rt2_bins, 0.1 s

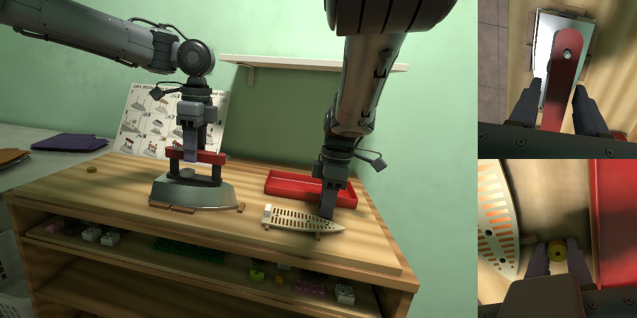R 373 -307 33, 0 0 -100, 100 2 0, 26. L 318 10 140, 0 1 -100, 100 2 0, 42. Base. Camera -204 -221 321, 92 22 -31, 25 -97 7

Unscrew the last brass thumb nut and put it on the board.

0 128 128 128 128 128 128 155 128 128 128 128 128 128 250 128 128 128
